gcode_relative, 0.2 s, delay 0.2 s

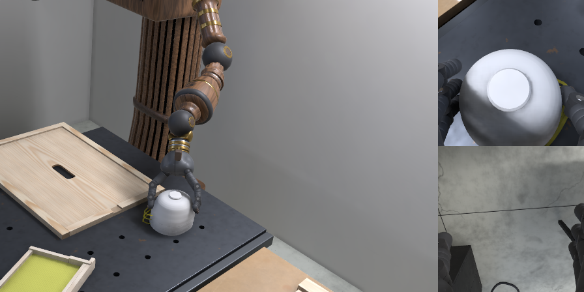R 699 -238 254, 0 0 -100, 0 100 0, 126, tips 0 -75 145, 23 74 147, 0 74 147, -23 74 147. L 579 740 62, 52 50 -69, 63 -77 -9, 103, tips 0 61 145, 23 -59 146, 0 -59 147, -23 -60 146. Camera 1532 1574 942, -70 -53 -47, -66 74 15

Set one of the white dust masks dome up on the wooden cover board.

T1 G91 G1 X-0.1 Y0.3 Z0.0
T2 G91 G1 X-0.6 Y0.6 Z3.8 A0.0 B0.0 C0.0 S102.1
